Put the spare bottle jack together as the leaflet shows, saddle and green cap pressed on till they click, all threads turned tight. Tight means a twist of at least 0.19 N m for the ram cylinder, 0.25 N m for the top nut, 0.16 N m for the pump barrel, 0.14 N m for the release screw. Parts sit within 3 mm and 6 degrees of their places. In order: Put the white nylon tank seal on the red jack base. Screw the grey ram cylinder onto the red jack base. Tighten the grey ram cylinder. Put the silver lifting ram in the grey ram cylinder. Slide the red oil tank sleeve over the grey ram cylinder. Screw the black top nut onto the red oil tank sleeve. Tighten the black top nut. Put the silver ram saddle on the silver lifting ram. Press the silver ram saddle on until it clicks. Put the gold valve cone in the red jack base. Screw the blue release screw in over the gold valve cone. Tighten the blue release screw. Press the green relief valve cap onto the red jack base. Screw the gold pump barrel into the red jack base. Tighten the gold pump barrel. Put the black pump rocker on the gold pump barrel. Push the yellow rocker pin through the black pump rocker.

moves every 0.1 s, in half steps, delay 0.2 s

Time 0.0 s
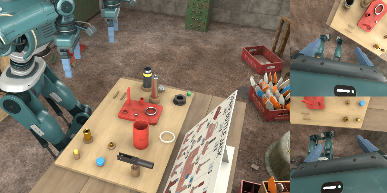C538 R438634458501600500494501400110e375599421 L466641532500600499494499400110e447588605

hold
B501502506
B504508521
B507514539
B510520552
B511522557
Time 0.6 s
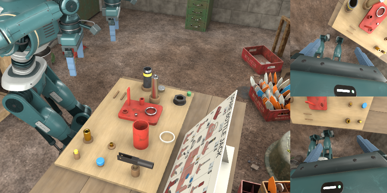C538 R443634463501600501498501400110e379599423 L468641537501600500498500400110e446588608

B510520553
B507514541
B504507522
hold
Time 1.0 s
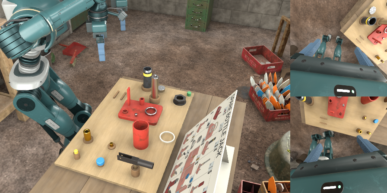C538 R461634487500600500514500401110e404599435 L474641564500600499515499401110e441588629

hold
hold
hold
hold
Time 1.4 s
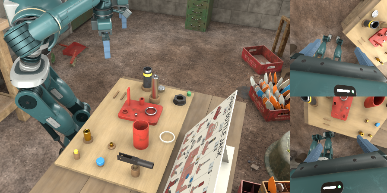C538 R463634489501600501517501401110e410599439 L474641567500600499517499401110e439588634

hold
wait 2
R501500496502502501500
R505498491504506500500
R510498485507510498500
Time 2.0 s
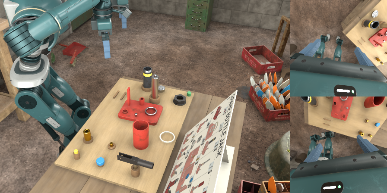C538 R463634489501600501517500401110e410599439 L474641567500600499517499401110e439588634

R512498479509516499500e490514492
R514498475513518501500e486516491
R518500470515520499500e487526489
R520504465519524501500e489532489
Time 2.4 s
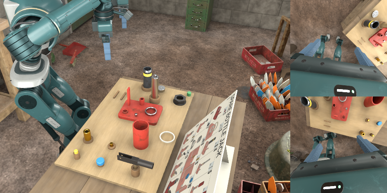C538 R465634487501600505511504401110e409602437 L474641567500600499517499401110e439588634

R523506462521528502500e492540488
R524510460523528502500e495544490
R526516459524528505500e497546490
R529522462526528506500e503552493
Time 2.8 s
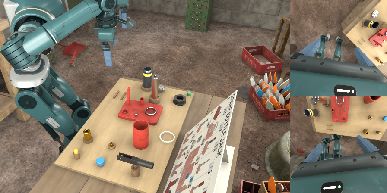C538 R469634479503598519491519402110e406609435 L474641567500600499517499401110e439588634

R534528466527528508500e510556495
R537534471528526511500e517556500
R541540477527526513500e524556505 Le498498499
R546544486527524513500e533556508
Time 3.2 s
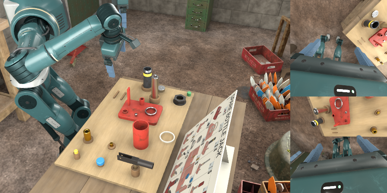C538 R476638470505592538469537412110e407620433 L474641567501600499517499401110e439588634

R551544496527522514500e544554515
R553548507523518517500e552544520
R555544519519514518500e559532525
R559538531516510519500e563524531
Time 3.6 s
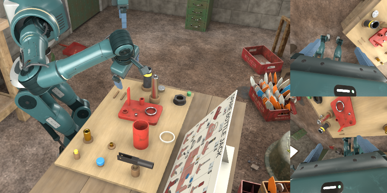C538 R484646466505584554452549427110e414632435 L474641567501600499517499401110e438588634

R559532537512508519500e566512534
R561524542507508520500e570502540
R558514545502506518500e567494543
R557506547498506516500e566486546
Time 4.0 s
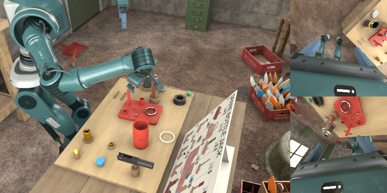C538 R498656471498575566437551441110e428638442 L474641567500600499517499401110e438588634

R554496544493506512500e562474545
R553488541489506511500e557464547
R548478536486506510500e550458549
R544472525481508506500e543450544 Le499500502
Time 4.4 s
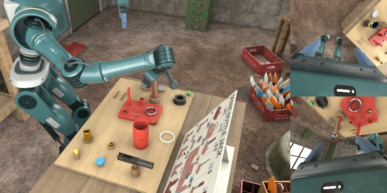C538 R510658481491574566428542444110e443635452 L474641567501600499517499401110e438588634

R540468507476510502500e532448540
R535468481469510497500e524446533
R529474451464510495500e512446524
R522480421459510491500
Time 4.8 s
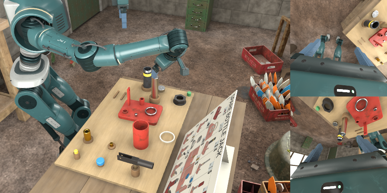C538 R520653486490582557423530443110e453624462 L474641567501600499517499401110e438588634

R512488395455508489500
R501494385456506492500
R493496395462504494500
R489498410469502497500
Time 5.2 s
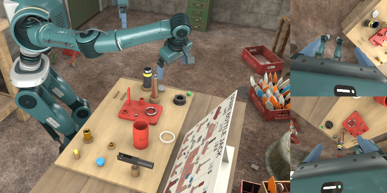C538 R525649471498595530421517441110e454615465 L474641567500600499517499401110e439587634

R489498427475500499500
R491498445481500499500
R493498463487500499500
R496500481493500502500
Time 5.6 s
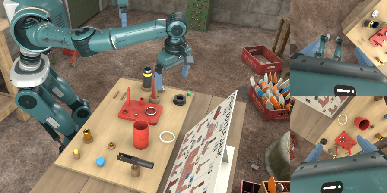C538 R523648451501600507420505440110e451612462 L474641567500600499517499401110e439587634

hold
R500500500
R500500500
hold
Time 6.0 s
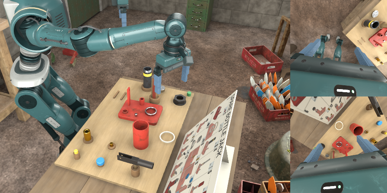C538 R522648446500600500420500440110e451612461 L474641567500600499517499401110e439587634

R500502500500496500475
R501506496501484498500
R501512492503468499500
R499520491503448499500
